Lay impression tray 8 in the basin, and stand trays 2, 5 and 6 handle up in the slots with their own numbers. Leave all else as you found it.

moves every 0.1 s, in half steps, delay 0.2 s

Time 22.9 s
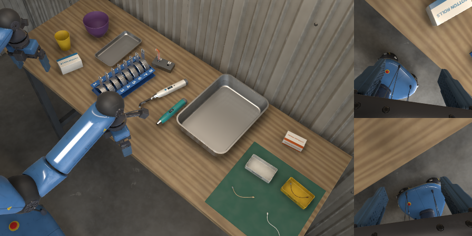C557 R463754390502600508548506413094e409717330 L376754466505600504599496486094e326722404

hold
B501499501
B505497505
B511495509
B517492513
B521489517
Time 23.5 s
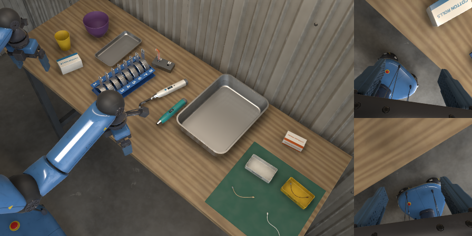C557 R463753392502600508549506413094e410717330 L375753466505600504599495487094e327722404

B525487521
B528486524
B531485526
B533484527
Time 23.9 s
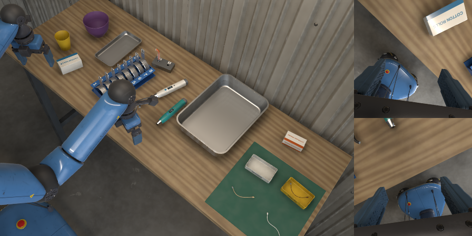C557 R471754402502600508554506416094e419717337 L379754472505600504600496493094e333722406

B534483528
B533483528
B532484528
B531485526
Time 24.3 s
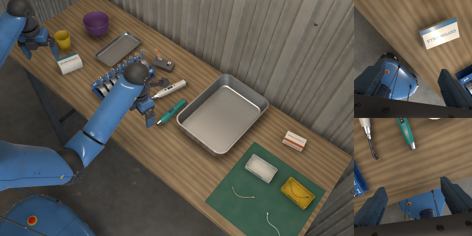C557 R479754419501600508561506421094e433717349 L382754480504600505600496502094e341722411

B528486523
R497498499 B524488520
B520490517
B516492513
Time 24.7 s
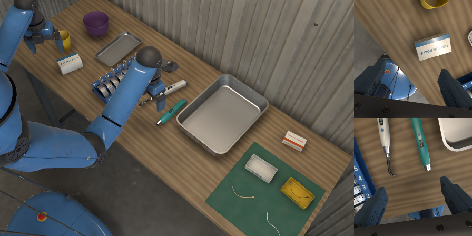C557 R486754434500600508567506426094e446717362 L384754488504600505599496509094e349722416

B510495509
B505498505
hold
hold
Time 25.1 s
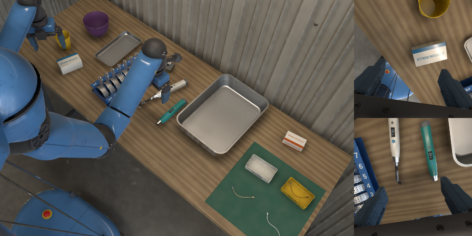C557 R489754442500600508570506428094e452717369 L385754492503600505599496513094e353722419

hold
hold
hold
R479496508504500494460
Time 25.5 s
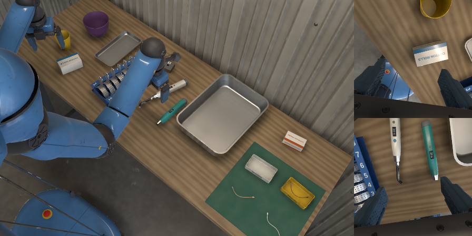C557 R488754442500600508570506429094e452717369 L384754492504600505599496513094e353722419

R452488516510500489460
R429482522516500482460
R413482527519502475500
R406484531519502475500
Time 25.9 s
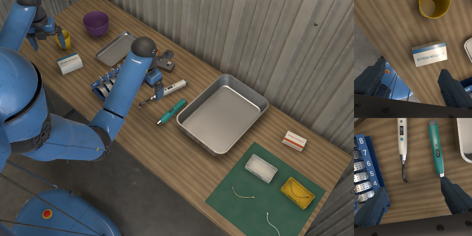C557 R482752444506599513570505429094e448719368 L385754492503600505599496513094e353722419

R406486531520500477464
R406488531522500476500
R406490531521500475500
R408492530519500475500
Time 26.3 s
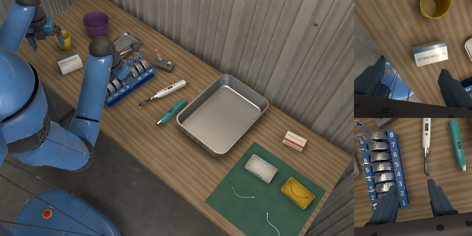C557 R461749451525593528570502429045e437722361 L384754492504600505599496513094e353722419

R412492528520500477500
R427494523516500482500
R449496518512500488500
R476498509506500495500
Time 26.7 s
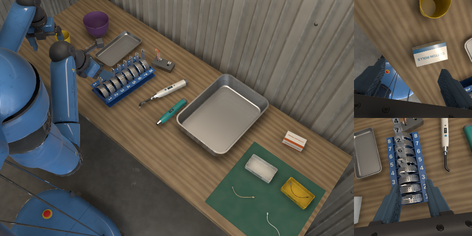C557 R441747458542581541570500429044e429723358 L384754492504600505599496513094e353722419

hold
hold
hold
R510514507
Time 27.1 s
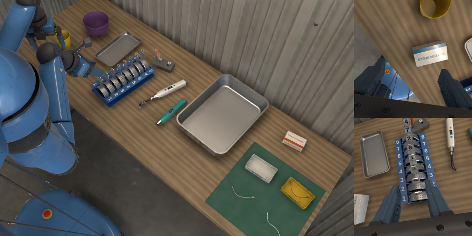C557 R436746459545578544570500429044e427723359 L384754492504600505599496513094e353722419

R520528515
R531538523
R534546526
R525542519
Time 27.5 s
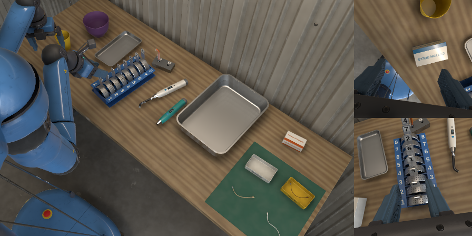C557 R440751462545578544570500429044e427723359 L384754492504600505599496513094e353722419

R511532510
R503516501
R499504498
hold
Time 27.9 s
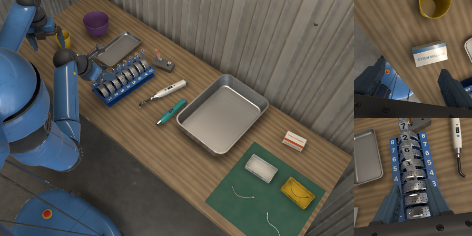C557 R444759465545578544570500429044e429722361 L385754492504600505599496513094e353722419

R500498500500500500460
R500500500500500500460
R500500500500500500460
R500500500
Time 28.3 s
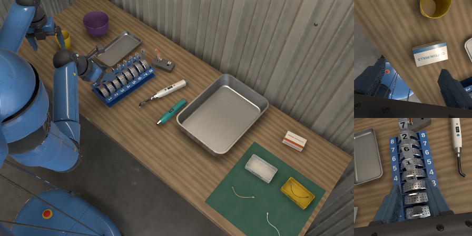C557 R444759465545578544570500429044e429723361 L384754492504600505599496513094e353722419

hold
R500500500500500500469
hold
hold
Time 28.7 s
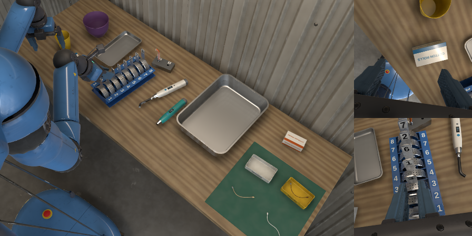C557 R444759465545578544570500429019e429723361 L384754492504600505599496513094e353722419

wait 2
R500472500
R500442500
R500416500
R501400497
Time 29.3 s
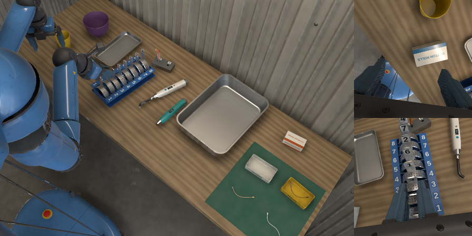C557 R444755465545578544570500429019e429722361 L384754492504600505599496513094e353722419

R505392497
R516396497
R549424492501504497500
R584454487501508497500
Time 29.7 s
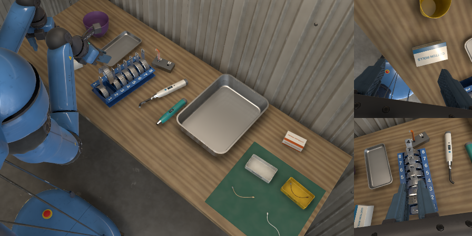C557 R445733465544578544570500429019e428721366 L384754492504600505599496513094e353722419

R605478484501508497500
R611494481503508496500
R610504479503508496500
R608508480503508496500
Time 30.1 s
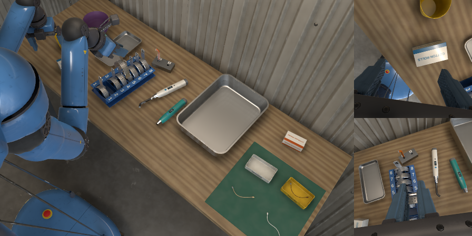C557 R464725462548577542567500426019e432720369 L384754492504600505599496513094e353722419

R608510480501508497500
R606510481501508497500
R608510480503508496500
R608510480503508496500
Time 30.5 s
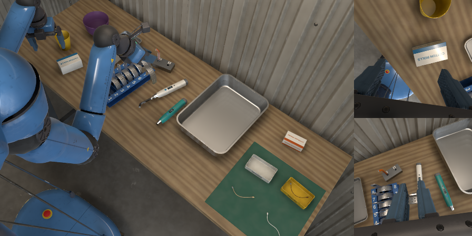C557 R488727458551576540562500422019e440720366 L384754492504600505599496513094e353722419

R608510480503508496500
R606510481503508496500
R606510481500508496500
R607510483500508496500
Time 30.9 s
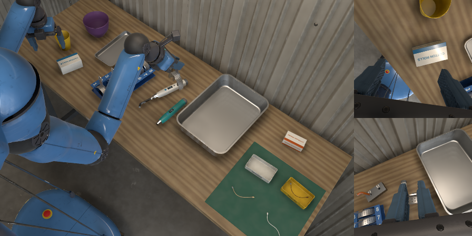C557 R512729453555574539557500418019e447720365 L385754492504600505599496513094e353722419

R609510482503508496500
R608510480503508496500
R606508481503508496500
R606508481501508497500
